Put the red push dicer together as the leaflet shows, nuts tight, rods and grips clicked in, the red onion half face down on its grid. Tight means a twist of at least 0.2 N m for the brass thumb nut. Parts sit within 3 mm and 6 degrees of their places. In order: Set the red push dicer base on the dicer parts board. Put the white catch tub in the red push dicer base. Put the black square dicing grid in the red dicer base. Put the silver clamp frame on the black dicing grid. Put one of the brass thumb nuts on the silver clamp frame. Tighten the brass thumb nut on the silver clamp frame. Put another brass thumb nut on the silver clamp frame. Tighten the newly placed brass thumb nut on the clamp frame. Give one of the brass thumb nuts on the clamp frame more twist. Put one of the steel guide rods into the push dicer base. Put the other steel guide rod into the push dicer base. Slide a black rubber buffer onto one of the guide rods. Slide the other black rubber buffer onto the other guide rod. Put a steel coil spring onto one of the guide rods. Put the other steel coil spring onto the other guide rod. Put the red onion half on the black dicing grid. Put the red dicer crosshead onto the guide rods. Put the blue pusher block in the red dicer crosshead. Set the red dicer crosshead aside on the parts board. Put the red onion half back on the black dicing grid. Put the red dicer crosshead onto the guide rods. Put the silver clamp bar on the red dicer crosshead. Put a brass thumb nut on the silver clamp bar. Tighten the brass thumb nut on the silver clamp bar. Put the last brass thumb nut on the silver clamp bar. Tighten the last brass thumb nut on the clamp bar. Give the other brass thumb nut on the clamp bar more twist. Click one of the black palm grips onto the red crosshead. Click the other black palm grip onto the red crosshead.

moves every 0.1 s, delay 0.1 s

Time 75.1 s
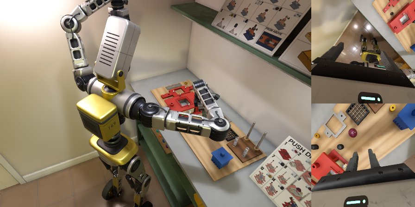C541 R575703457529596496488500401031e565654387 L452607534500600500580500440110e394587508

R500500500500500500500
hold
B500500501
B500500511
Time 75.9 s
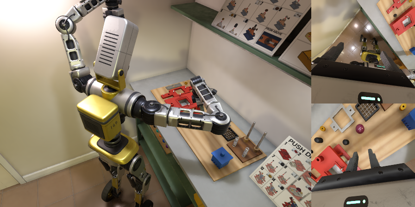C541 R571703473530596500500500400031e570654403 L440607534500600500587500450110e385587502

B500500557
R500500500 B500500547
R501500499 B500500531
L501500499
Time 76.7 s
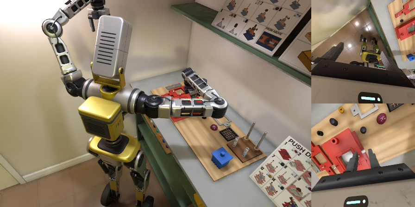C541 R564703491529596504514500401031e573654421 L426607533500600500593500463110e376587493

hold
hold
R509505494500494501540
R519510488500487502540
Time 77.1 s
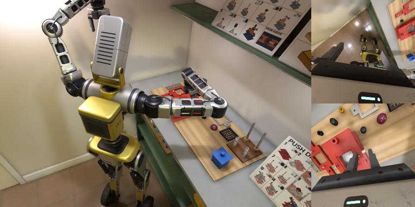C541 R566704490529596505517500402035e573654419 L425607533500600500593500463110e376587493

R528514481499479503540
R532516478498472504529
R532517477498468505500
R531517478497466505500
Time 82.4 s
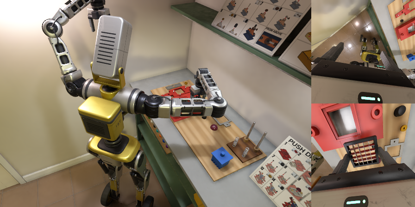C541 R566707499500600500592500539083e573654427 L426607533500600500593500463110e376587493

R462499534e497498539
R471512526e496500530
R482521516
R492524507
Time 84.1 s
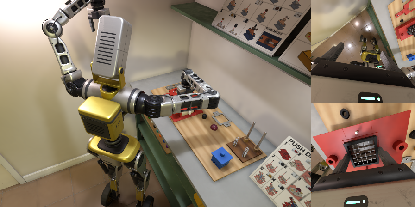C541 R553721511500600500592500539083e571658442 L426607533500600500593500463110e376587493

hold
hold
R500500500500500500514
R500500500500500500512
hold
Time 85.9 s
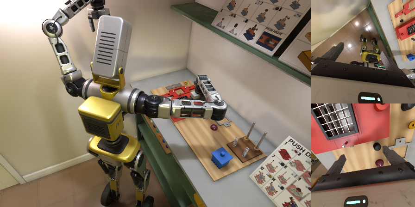C541 R577720489500600500592500538110e573657417 L425607533500600500593500463110e376587493

R554511485500501500500
R556511493e502498508
R557512500e502502522
R556512505e501504528
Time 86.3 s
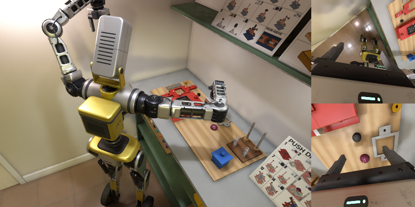C541 R601725485499600500593500537110e573657419 L425607533500600500593500463110e376587493

R546518505
R537520506
R522522504
R509520503
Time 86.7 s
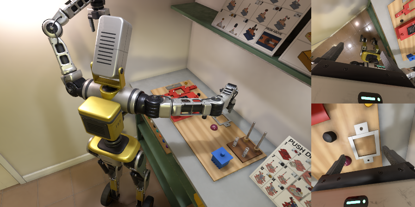C541 R617733486499600500593501537110e573661432 L426607533500600500593500463110e376587493

R502512501
hold
hold
R499504502
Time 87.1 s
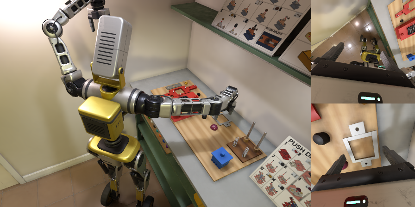C541 R618736486500600500593500537110e572662433 L425607533500600500593500463110e376587493

R498508503
R498510502
R499510500
R500510500
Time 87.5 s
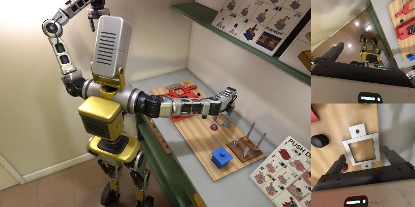C541 R617740487500600500593500537110e572664434 L426607533500600500593500463110e376587493

R500508500
R500506501
R500504500
R500502500
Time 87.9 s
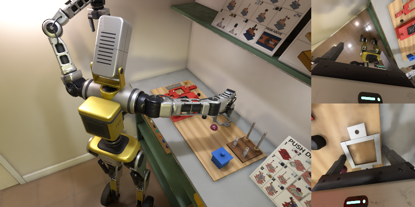C541 R617743487500600500593500538110e572665435 L426607533500600500593500463110e376587493

hold
hold
R500500500500500500460
R500500500500500500460
R500500500500500500460
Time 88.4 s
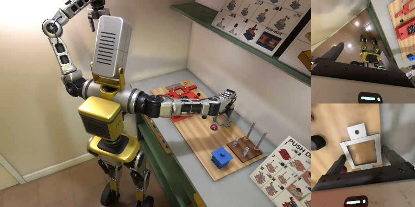C541 R617743487500600500593500537099e572666435 L426607533500600500593500463110e376587493

R500500500500500500490
R500493500500500500490
R500481500500500500490
R499470500
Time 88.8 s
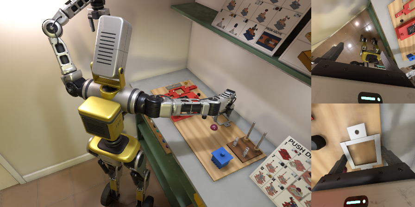C541 R617741487500600500593500537099e572664434 L426607533500600500593500463110e376587493

R498463501
R490462504
R476466509
R463471515
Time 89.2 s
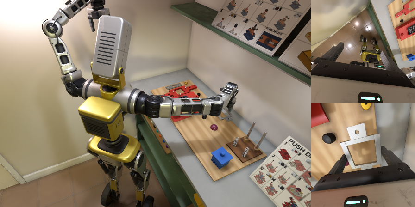C541 R614726488500600500593500537099e573658428 L426607533500600500593500463110e377587493

R453475518e501490492
R448478520e501489498
R446481521
R445484521500499501500
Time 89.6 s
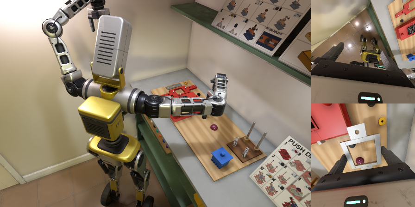C541 R594715496501600500593499537099e573655427 L426607533500600500593500463110e376587493

R445485522
R445487522
R445489522
R449493519
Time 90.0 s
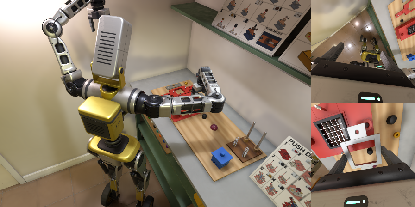C541 R570709505500600501593499538099e573654434 L426607533500600500593500463110e376587493

R457498516e497498523
R469506512e497500518
R482513507e498502511
R493513503
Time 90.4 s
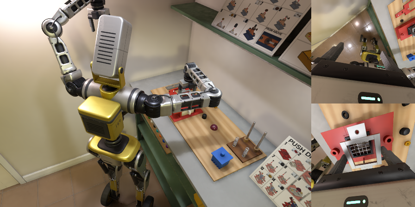C541 R554710512500600500592500538099e571654442 L425607533500600500593500463110e376587493

R498506501500499500500
hold
hold
hold
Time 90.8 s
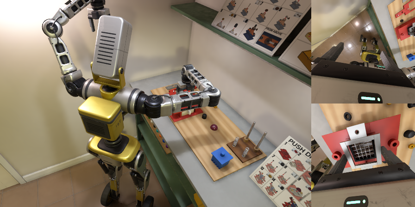C541 R552713512500600500592500539099e571655442 L426607533500600500593500463110e376587493

R501501499
R501503498
R501506498
R501507499
R500508500
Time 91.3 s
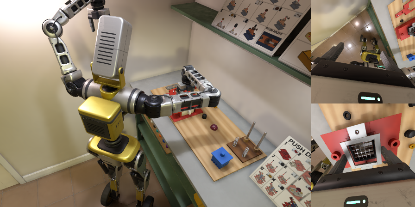C541 R553714511500600500592500539099e571655442 L426607533500600500593500463110e376587493

R500508500
R500507500
R500506500
R500505500
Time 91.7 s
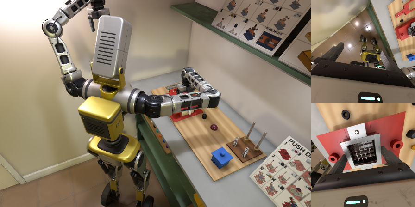C541 R553718511500600500592500539099e571657442 L426607533500600500593500463110e376587493

R500503500
R500501500
hold
R500500500
hold
R500500500500500500514
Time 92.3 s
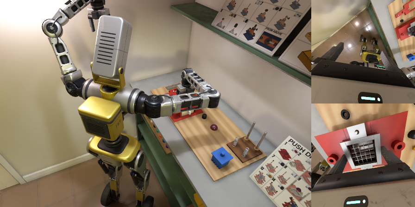C541 R553719511500600500592500539099e571657442 L426607533500600500593500463110e376587493

hold
hold
hold
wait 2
R503492498
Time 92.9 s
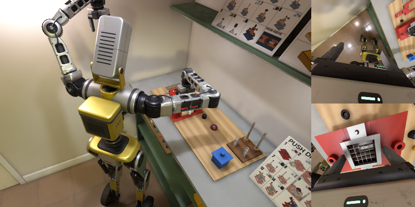C541 R553719511500600500592500539110e571657442 L426607533500600500593500463110e376587493

R508483496500501500500
R516478493500507500500
R523478490500514500500
R526479488500517500500
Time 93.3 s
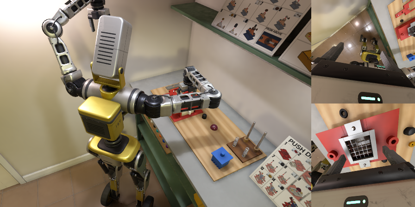C541 R558712509500600500595500532110e572654437 L425607533500600500593500463110e376587493

R524480489499515500500
R518484492499509500500
R513489494500504500500
R507494497
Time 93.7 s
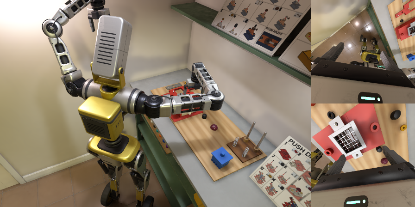C541 R567704505500600500599500514110e573653433 L425607533500600500593500463110e376587493

hold
R500500500
hold
hold
B500500507
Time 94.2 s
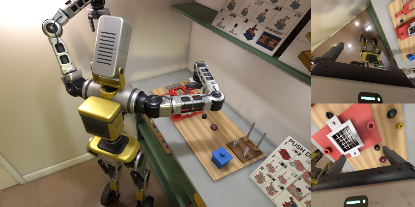C541 R568703504500600500599500514110e573653432 L425607533500600500593500463110e376587493

B500500521
B500500536
R499500501 L498500500 B500500549
R499500501 B500500559
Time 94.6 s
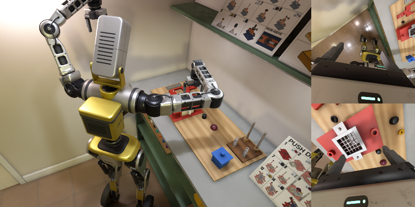C541 R562703514500600500598500522110e572653445 L418607531500600500595500470110e371587486

R499500501 B500500567
B500500572
B500500573
R500500500 B500500571
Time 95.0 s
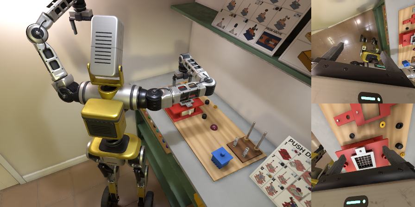C541 R543703537500600500591500541110e567653473 L398607524500600500599500490110e361587470

L500500500 B500500566
B500500558
B500500547
R501500500 B500500535
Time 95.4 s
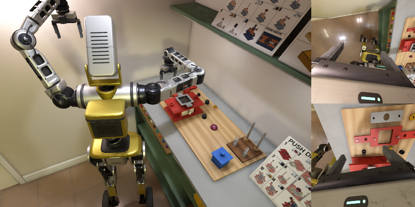C541 R522703554500600500582500558110e558653494 L382607514500600500600500509110e356587455

L501500500 B500500520
R501500499
R502500499 L502500501
hold
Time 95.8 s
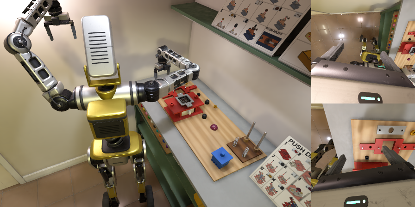C541 R516703558500600500579500562110e556653498 L378607511500600500599500514110e355587452

L500500500
hold
hold
hold
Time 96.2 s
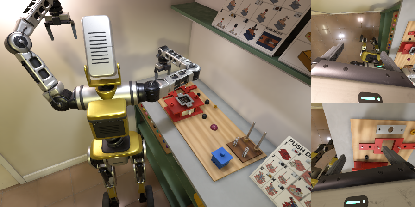C541 R516703558500600500579500562110e556653497 L378607511500600500599500514110e355587452

R509505506502504501460
R519511514503509502460
R530516521506514504460
R536519525509519505470
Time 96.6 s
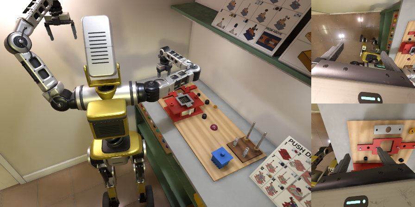C541 R522706562498600503584500554070e557654496 L378607511500600500599500514110e355587452

R541521529512525505500
R544523532514529505500
R546523533515531504500
R547523532516531502500
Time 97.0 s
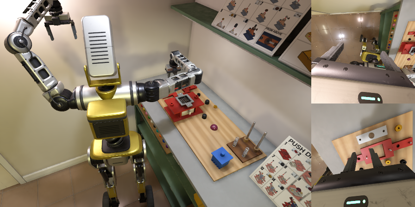C541 R540716574496597522598500519040e560658492 L378607511500600500599500514110e355587452

R548523532516530500500
R548524531515528498500e495507507
R542522528512523497500
R536519523509518497500
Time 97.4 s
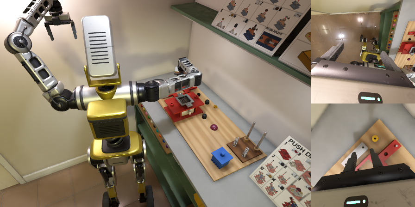C541 R560726587510590542597500476040e558661495 L378607511500600500599500514110e356588452

R525517516506511498500
R516514511504506499500
R507508506
hold
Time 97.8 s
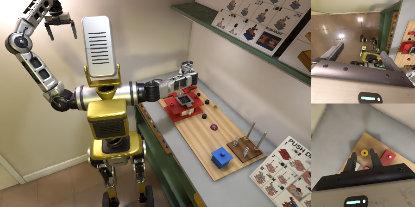C541 R570733594519587546593500462040e554665499 L378607511500600500599500514110e356588452

hold
hold
R499505499
R499511499
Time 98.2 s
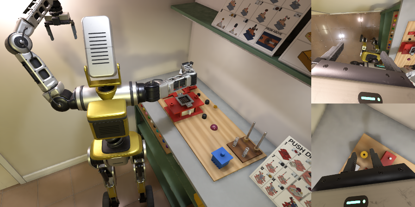C541 R570733594519587547593500462040e554665499 L378607511500600500599500514110e356588452

R499514500
R500512500
R500511500
R499510500
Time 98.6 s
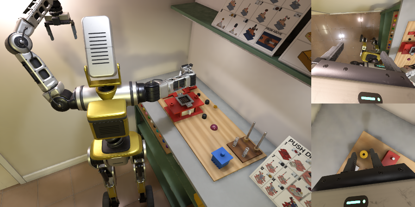C541 R570739593519587546593500462040e553668500 L378607511500600500599500514110e356588452

R499508500
R501505500
R501502500
R500501500
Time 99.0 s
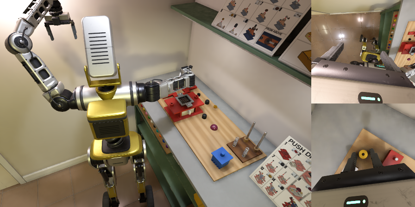C541 R570742594519587546593500462040e552669501 L378607511500600500599500514110e356588452

hold
hold
R500500500499500500460
hold
hold
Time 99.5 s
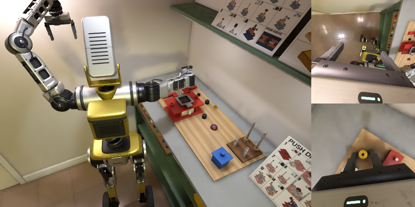C541 R570742593519587546593500462023e551669501 L378607511500600500599500514110e356588452

hold
R500498500
R500488500
R499478498500498500500
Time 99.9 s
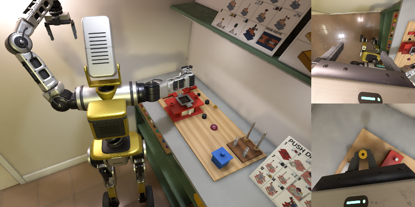C541 R570740594519587546593500462023e552668501 L378607511500600500599500514110e356588452

R495477489500489500500
R491481479500478500500
R488484472501470500500
R486486469500466501500
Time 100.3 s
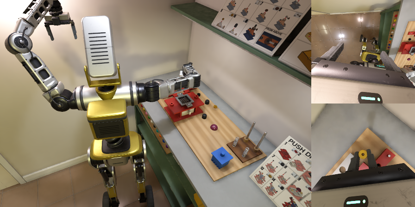C541 R566731586506587550599499490023e561663489 L378607511500600500599500514110e356588452

R486487470500465501500
R486489472500464500500
R487490472500464500500
R487490472500464501500
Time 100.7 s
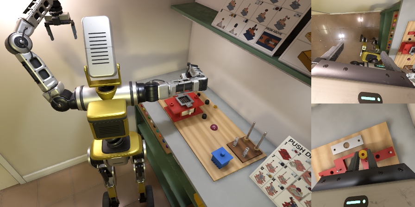C541 R561726573480587546591500541023e566660479 L378607511500600500599500514110e356588452

R488490473500464501500
R489491473500464500500e502495497
R489491472500464500500e501495499
R490490472500465500500
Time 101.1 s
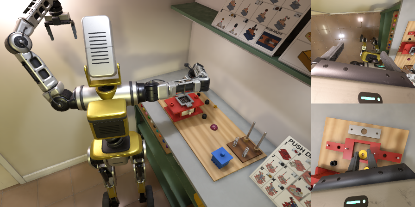C541 R556722562459587529558500582023e567658476 L378607511500600500599500514110e355587452

R491491471499465500500
R491491471499465500500
R491491470500464500500
R491490469500464500500
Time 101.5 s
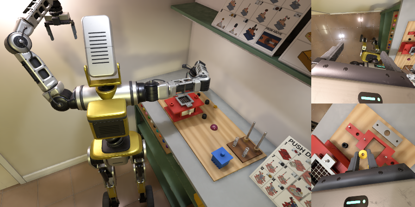C541 R552718549450587505509500600023e567658476 L378607511500600500599500514110e355587452

R492490468500465500500
R492489467499465500500
R492489464499466500500
R491489464500468501500
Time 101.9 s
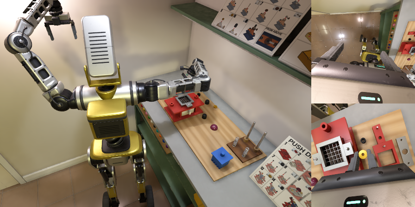C541 R548713534455587479458500591023e567657474 L378607511500600500599500514110e355587452

R492493470500478501500
R495497478499488500500
R497499488
R499500496500499500500
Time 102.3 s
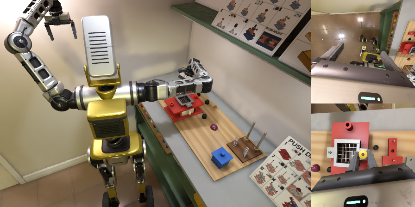C541 R546711524461586469439500579023e569655470 L378607511500600500599500514110e356587452

R500500500
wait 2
R501500502
R502501502
R502503502
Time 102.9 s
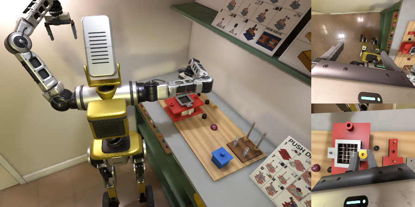C541 R546711525461587469439500579023e569655470 L378607511500600500599500514110e355587452

R501505500
R500505500
R500505500
R500506500
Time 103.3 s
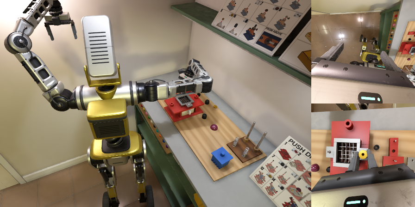C541 R546713525460587469439500579023e568655470 L378607511500600500599500514110e355587452

R500506500
R500505501
R500503501
hold
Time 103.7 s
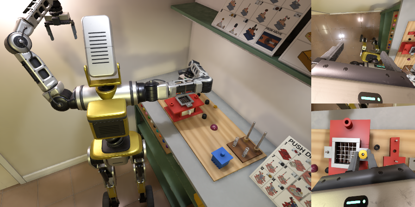C541 R546715525461586469439500579023e568656471 L378607511500600500599500514110e355587452

hold
R500500500
hold
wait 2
R500500501500500500515
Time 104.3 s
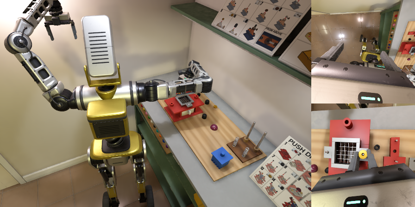C541 R546715525461586469439500579023e568655471 L378607511500600500599500514110e355587452

R500500501500500500509
R500500500
hold
hold
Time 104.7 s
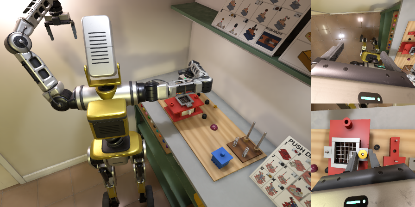C541 R546715525461586469439500579032e568656471 L378607511500600500599500514110e355587452

hold
R500492500500500500504
R501485501501498499500
R502487501505492495500
R504493501510485489500
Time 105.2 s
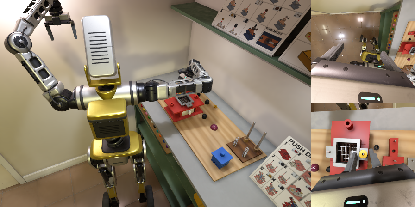C541 R546711525463588469437500577036e569655470 L378607511500600500599500514110e356587452

R504496501515480486500
R503497502518478486500
R502498502519477487500
R501500502519478489500
